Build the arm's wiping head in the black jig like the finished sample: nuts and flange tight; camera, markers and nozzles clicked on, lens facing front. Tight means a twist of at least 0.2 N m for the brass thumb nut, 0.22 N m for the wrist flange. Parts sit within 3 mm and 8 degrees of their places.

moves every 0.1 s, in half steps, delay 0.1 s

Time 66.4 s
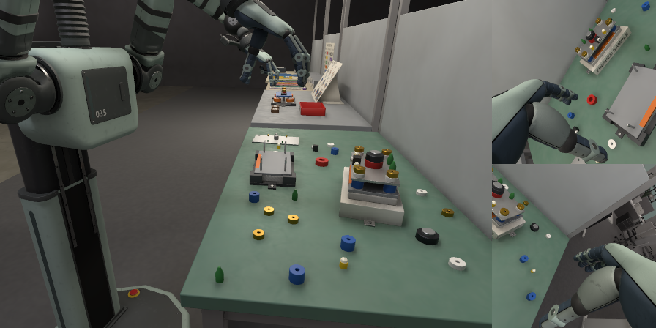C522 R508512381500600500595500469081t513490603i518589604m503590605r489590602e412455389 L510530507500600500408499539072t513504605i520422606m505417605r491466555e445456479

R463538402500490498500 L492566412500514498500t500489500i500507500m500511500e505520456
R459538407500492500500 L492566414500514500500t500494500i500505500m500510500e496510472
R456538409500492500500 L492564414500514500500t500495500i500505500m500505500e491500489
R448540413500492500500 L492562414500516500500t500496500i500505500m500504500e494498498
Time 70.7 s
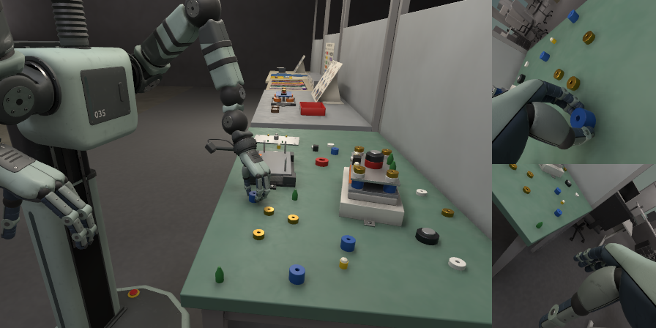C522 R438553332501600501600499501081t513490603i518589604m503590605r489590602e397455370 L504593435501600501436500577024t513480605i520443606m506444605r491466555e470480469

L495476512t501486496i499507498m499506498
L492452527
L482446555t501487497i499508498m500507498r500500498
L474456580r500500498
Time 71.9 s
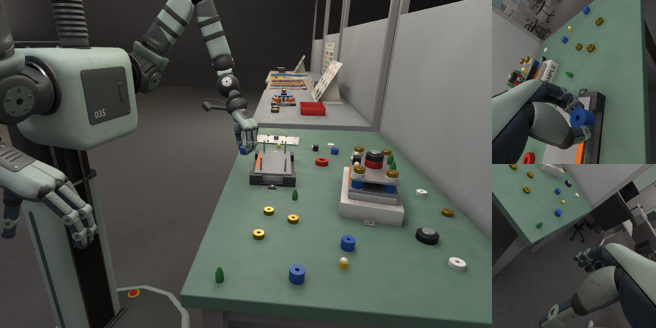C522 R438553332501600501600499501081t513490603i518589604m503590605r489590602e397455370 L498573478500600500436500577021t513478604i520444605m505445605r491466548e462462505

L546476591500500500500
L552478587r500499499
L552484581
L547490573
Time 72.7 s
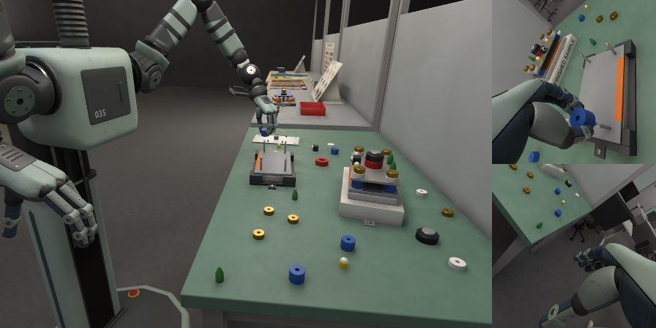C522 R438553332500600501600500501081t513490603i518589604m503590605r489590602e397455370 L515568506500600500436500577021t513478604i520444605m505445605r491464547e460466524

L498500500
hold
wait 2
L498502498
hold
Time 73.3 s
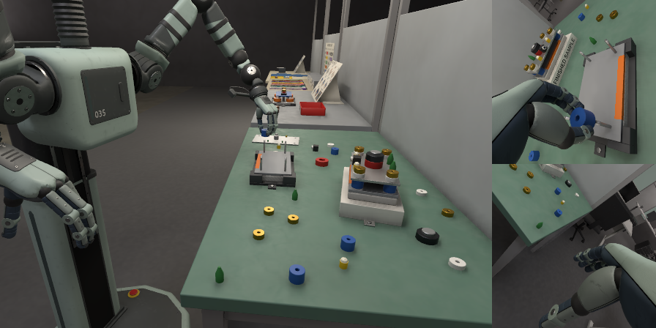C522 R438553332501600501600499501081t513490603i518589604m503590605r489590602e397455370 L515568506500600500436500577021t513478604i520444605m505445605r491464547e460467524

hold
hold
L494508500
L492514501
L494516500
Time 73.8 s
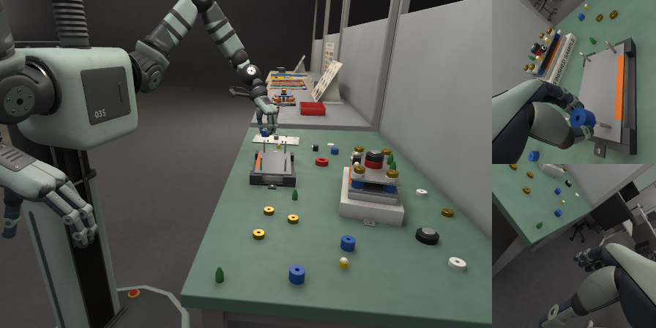C522 R438553332501600501600499501081t513490603i518589604m503590605r489590602e397455370 L515569506500600500436500577021t513478604i520444605m505445605r491464547e461467524

L496514500
L498516500
L498518500
L498514500
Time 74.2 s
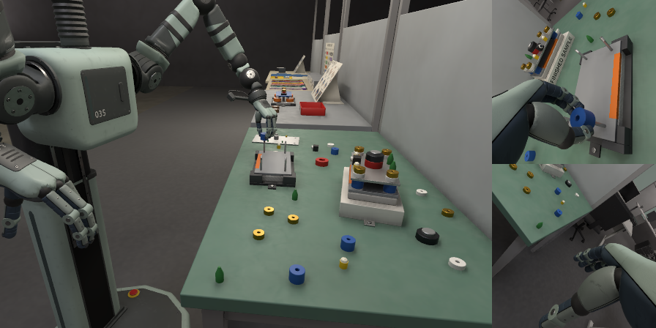C522 R438553332500600501600499501081t513490603i518589604m503590605r489590602e397455370 L514572506500600500436500577021t513478604i520444605m505445605r491464547e462468525

hold
hold
hold
L498516500
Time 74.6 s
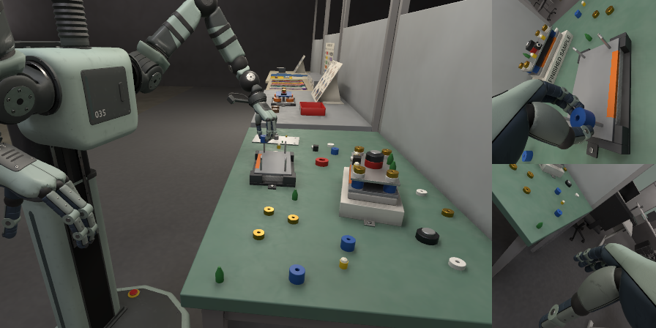C522 R438553332500600501600500501081t513490603i518589604m503590605r489590602e397455370 L514574506500600500436500577021t513478604i520444605m505445605r491464547e463469525

L498532500
L498540500
L498536500
L498526500
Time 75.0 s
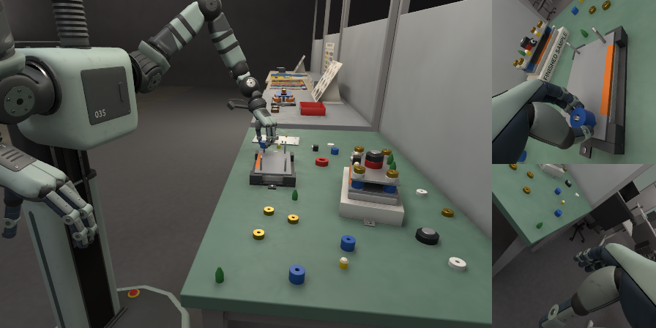C522 R438553332500600501600500501081t513490603i518589604m503590605r489590602e397455370 L514580506500600500436500577021t513478604i520444605m505445605r491464547e466473526

L498518500t501490498i499506499m500504499
L498512500t500496500i500502500m500501500
L498508500t500501500i500499500m500499500
hold
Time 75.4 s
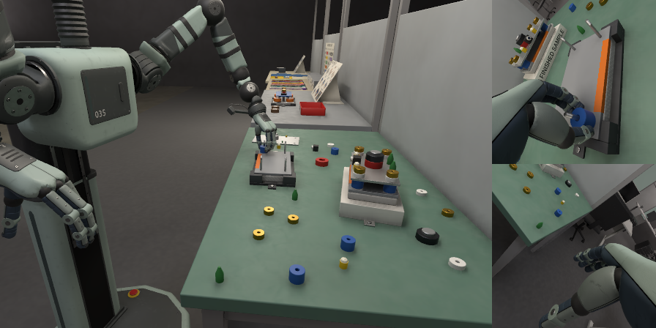C522 R438553332501600501600499501081t513490603i518589604m503590605r489590602e397455370 L514583506500600500436500577022t513479605i520444606m505444605r491464547e469476527

Li500499500m500499500
Lt500501500i500499500m500499500
Lt500503500i500497500m500497500
Lt500507500i500493500m500493500r500501502
Lt500506500m500493500r500502505
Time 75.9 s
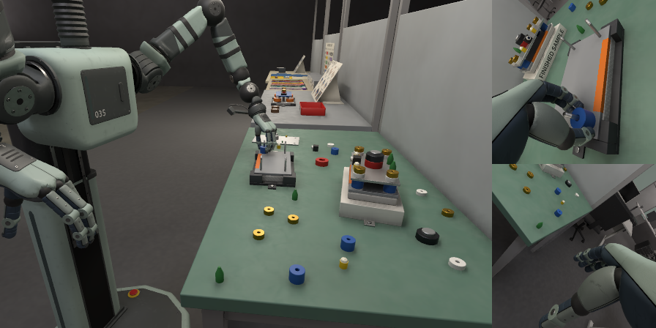C522 R438553332501600501600499501081t513490603i518589604m503590605r489590602e397455370 L514583506500600500436500577028t513482605i520441605m505442605r491464547e469476527

Lt500504500r500502506
Lt500501500r500501505
L498500500r500500504
L498478500r500500503
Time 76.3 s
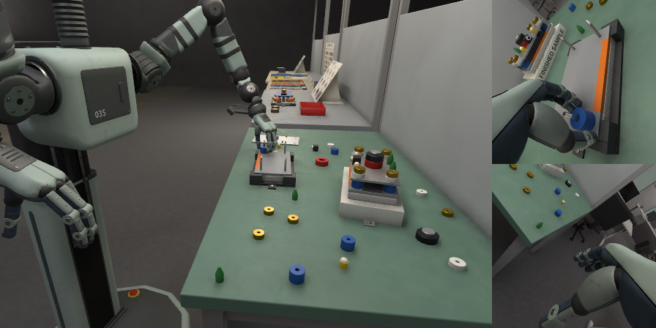C522 R438553332500600501600500501081t513490603i518589604m503590605r489590602e397455370 L514583506500600500436500577038t513486605i520436606m505436605r492466553e469476527

L498450500
L498432500
L496430500
L496452500
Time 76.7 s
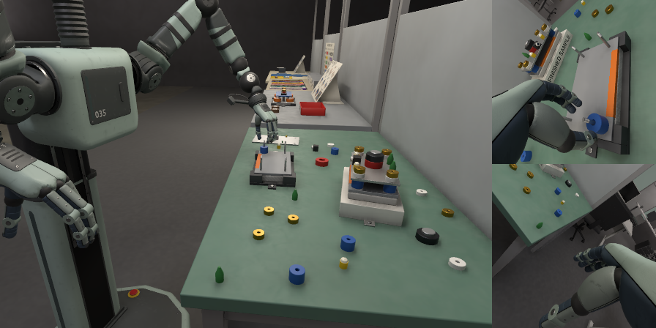C522 R438553332500600501600500501081t513490603i518589604m503590605r489590602e397455370 L514573506500600500436500577038t513486605i520436606m505435605r492466555e464470525

hold
hold
hold
hold
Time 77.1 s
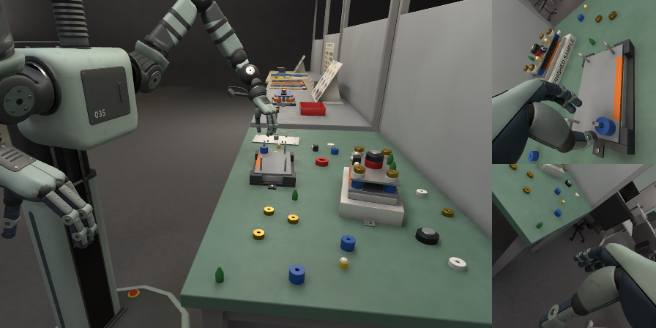C522 R438553332500600501600500501081t513490603i518589604m503590605r489590602e397455370 L514568506500600500436500577038t513486605i520436606m505435605r492466555e460466524

L498500500
hold
L498498500
hold
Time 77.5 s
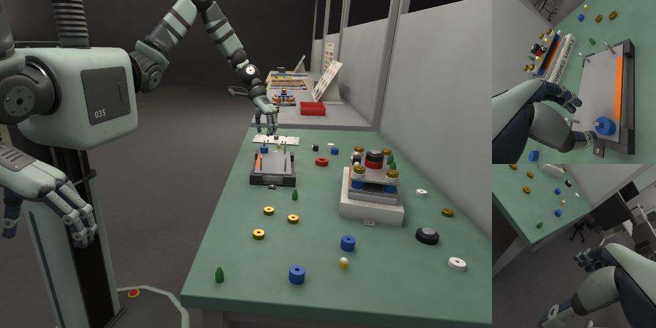C522 R438553332501600501600499501081t513490603i518589604m503590605r489590602e397455370 L514568506500600500436500577038t513486605i520436606m505435605r492466555e460466524

hold
hold
B501502502
B506510509
B513523520
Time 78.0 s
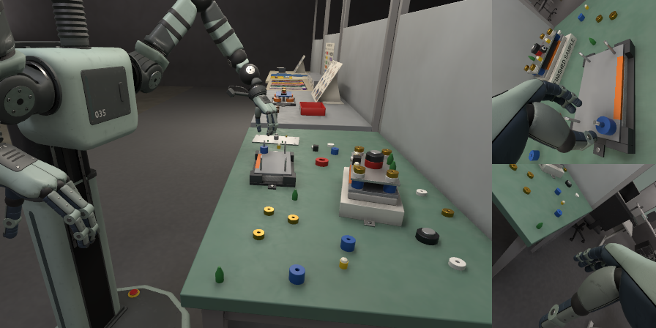C522 R438553333501600501600499501081t513490603i518589604m503590605r489590602e398455370 L514568506500600500436500576038t513486605i520436606m505435605r492466555e460466524

B520537531
B525547540
B527552545
L498504504498500500500 B527552545
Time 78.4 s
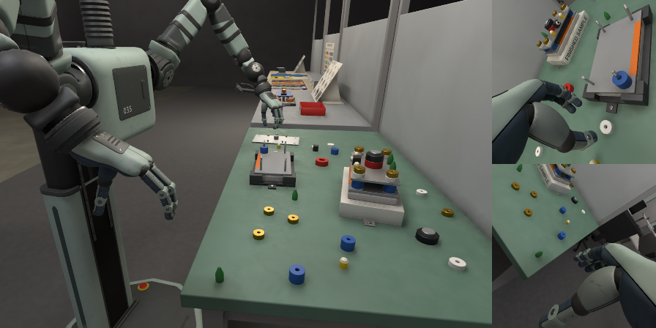C522 R464553351500600501599500511081t513490603i518589604m503590605r489590602e416455382 L522568531500600500429500570038t513486605i520436606m505435605r492466555e466466541

R492502497500500500500 B524547540
B520538533
L493496492 B514526523
B507512511
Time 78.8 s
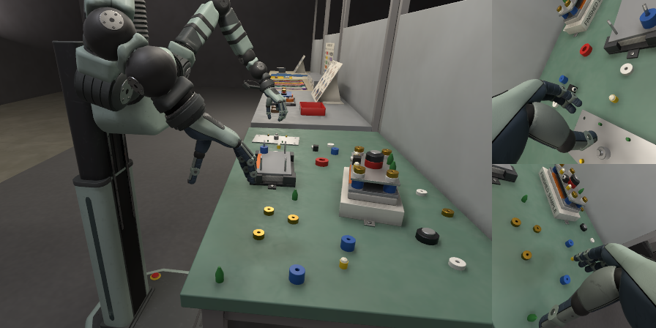C522 R489553376500600500598500522081t513490603i518589604m503590605r489590602e440455402 L528569561500600499421500562038t513486605i520436606m505435605r492466555e470466565

hold
R493504490
hold
hold
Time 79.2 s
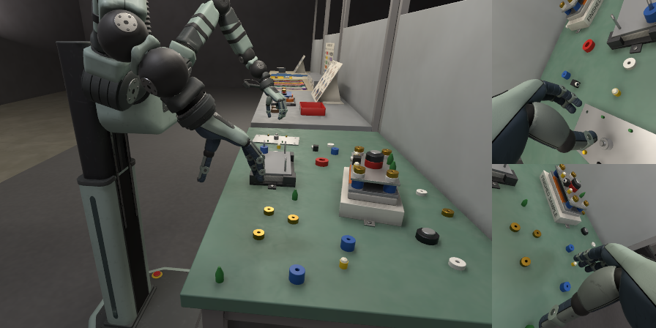C522 R491553376500600501597500522081t513490603i518589604m503590605r489590602e444455405 L528568562500600500421500561038t513486605i520436606m505435605r492466555e471466569

hold
hold
hold
hold
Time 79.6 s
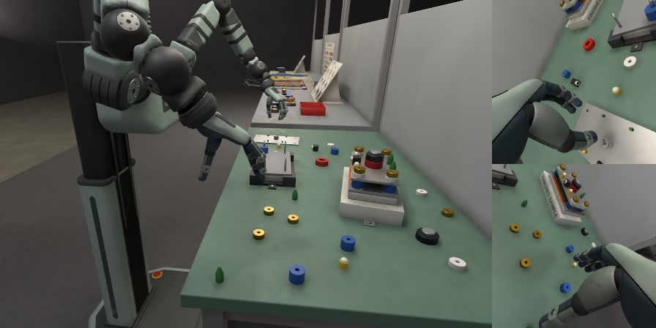C522 R491553378500600501597500523081t513490603i518589604m503590605r489590602e444455405 L528569563500600499421500561038t513486605i520436606m505435605r492466555e471466569

hold
Rr500499500
Ri501500500r500485501
Ri502500500m501500500r500459492
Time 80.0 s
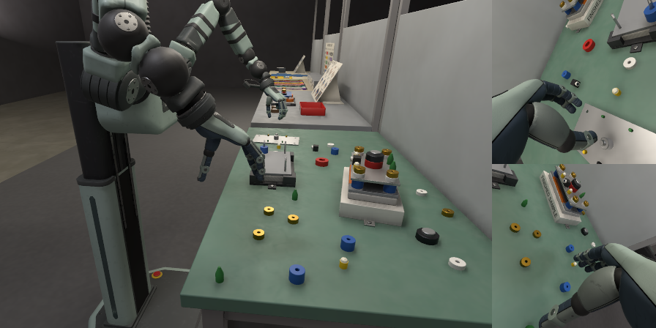C522 R491553377500600501597500522081t513490603i518589604m503590605r489589602e444455405 L528568563500600500421500561038t513486605i520436606m505435605r492466555e471466569

Rm502500500r502447467
Rr502461457
Rr502483465
Rr501497484
